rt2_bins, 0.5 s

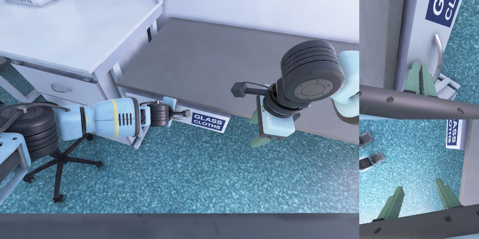R 420 -202 901, 9 -2 -100, 98 -17 9, 60. L 652 23 705, 67 -24 -70, -67 23 -71, 4. Base. Head 0 54. Camera 199 0 1266, 58 0 -81, 0 -100 0

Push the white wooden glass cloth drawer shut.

0 128 128 128 128 128 128 116 136 125 128 128 128 128 238 128 128 128 128 128
